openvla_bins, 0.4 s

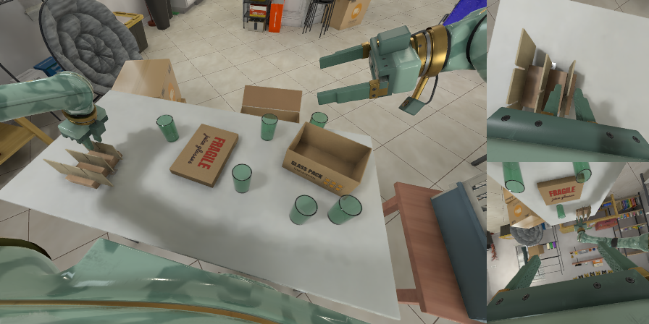R 154 -157 350, -88 5 48, -26 80 -55, 110. L -480 -64 599, -39 49 78, 26 -76 60, 26. Base. Head 15 56. Camera 1332, 0 -57 -83

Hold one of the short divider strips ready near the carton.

128 128 128 128 128 128 255 128 133 134 128 128 128 59 128 128 128 128 128
